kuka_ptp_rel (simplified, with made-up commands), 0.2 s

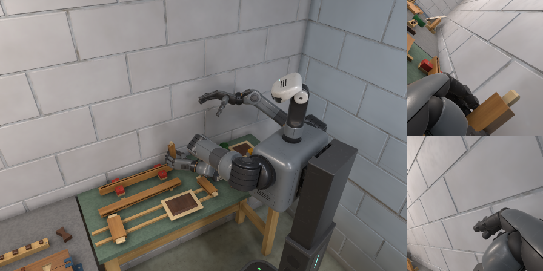R joints 19 45 -3 118 -98 43 -140, 521 -60 437, 11 92 -37, 95 2 33, 96, tips 17 -13 122, 29 106 123, 6 107 125, -18 107 121. L joints 84 6 -126 62 -161 90 47, 684 59 124, 97 -23 0, -23 -97 -5, 27, tips 19 -24 124, 25 -68 125, 6 -67 125, -14 -68 121. Torso joints 719. Base. Camera -375 874 1180, 58 -58 -58, -71 -71 0

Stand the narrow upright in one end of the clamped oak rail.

R: PTP_REL {A1 0.26, A2 -0.09, A3 -0.24, A4 -0.35, A5 -0.05, A6 0.00, A7 -0.08}
L: PTP_REL {A1 -0.59, A2 -0.34, A3 -0.07, A4 -0.93, A5 -0.23, A6 -0.42, A7 -0.13}
L: GRIP(12.7)
L: SET_middle({middle_x 0.0, middle_y -0.9, middle_z 0.4})
